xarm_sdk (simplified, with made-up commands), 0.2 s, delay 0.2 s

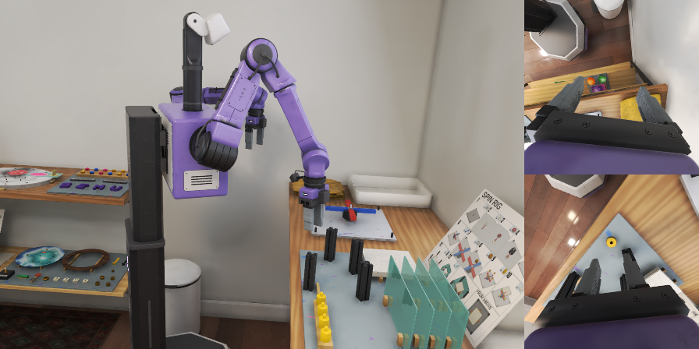R 369 -289 127, 3 -6 -100, 87 50 0, 42. L 388 352 232, 0 0 -100, 71 71 0, 94. Base. Camera -234 -1439 666, 33 90 -29, 94 -33 5
right.set_servo_cartesian([369.2, -289.2, 127.1, -179.9, 3.9, 119.9])
right.set_gripper_position(376)
left.set_servo_cartesian([388.2, 352.0, 232.4, -180.0, 0.0, 134.9])
left.set_gripper_position(850)
base.move(0.0, 0.0, 0.0)

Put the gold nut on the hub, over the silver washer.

right.set_servo_cartesian([369.1, -288.1, 65.9, -180.2, 4.3, 119.9])
